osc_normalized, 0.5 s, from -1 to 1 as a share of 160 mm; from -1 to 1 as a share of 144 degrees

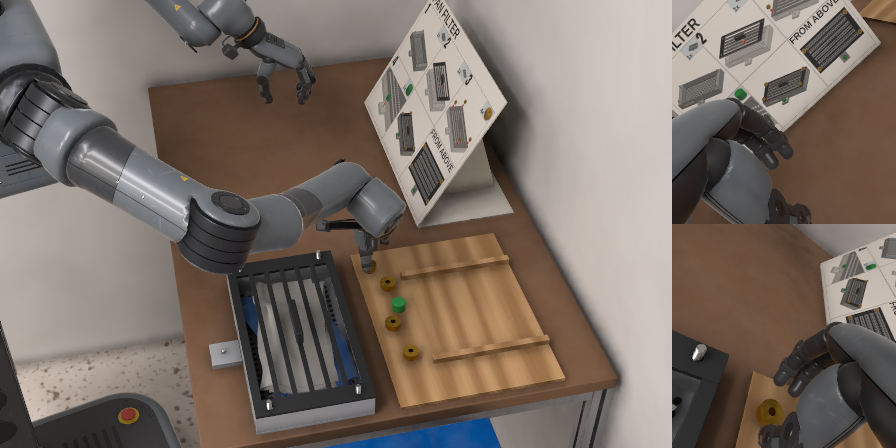R 565 -246 51, 0 0 -100, 47 89 0, 38, tips 17 19 123, 26 74 124, 6 74 125, -13 41 66. L 573 130 154, -1 2 -100, -95 33 2, 46, tips 17 -16 124, 26 -78 125, 6 -78 125, -15 -78 121. Base. Camera -52 -1447 1307, 32 68 -66, 90 -43 -1

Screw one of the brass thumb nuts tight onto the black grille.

[0.006, -0.006, -0.057, 0.000, 0.000, 0.000, 0.21, 0.000, 0.000, 0.000, 0.000, 0.000, 0.000, 0.000, 0.000, 0.000, 0.000, 0.000, 0.000, 0.000, 0.000, 0.000, 0.000, 0.000, 0.000, 0.05, 0.000, 0.000, 0.000, 0.000, 0.000, 0.000, 0.000, 0.000, 0.000, 0.000, 0.000, 0.000, 0.000, 0.000, 0.000]
